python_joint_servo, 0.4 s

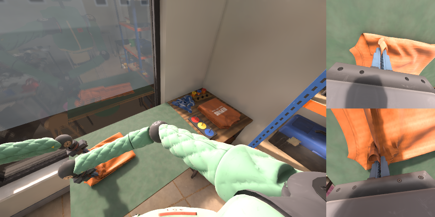R joints 56 -14 -105 78 -126 92 73, 471 371 46, 11 -22 -97, 45 -86 25, 4. L joints 78 65 -122 100 -98 36 63, 649 464 47, 12 -22 -97, 45 -86 25, 4. Torso joints 915. Base. Head -12 43. Camera 145 -6 879, 71 -15 -69, -20 -98 1
right.servo_j([0.977, -0.248, -1.832, 1.364, -2.207, 1.611, 1.273])
right.gripper.move(0.004)
left.servo_j([1.354, 1.141, -2.123, 1.737, -1.709, 0.627, 1.104])
left.gripper.move(0.004)
torso.move(0.915)
base.move(0.000, 0.000, 0.000)
head.move(-0.203, 0.751)

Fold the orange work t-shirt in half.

right.servo_j([0.969, -0.267, -1.837, 1.341, -2.209, 1.608, 1.272])
right.gripper.move(0.001)
left.servo_j([1.345, 1.151, -2.122, 1.731, -1.702, 0.618, 1.083])
left.gripper.move(0.001)
head.move(-0.205, 0.751)
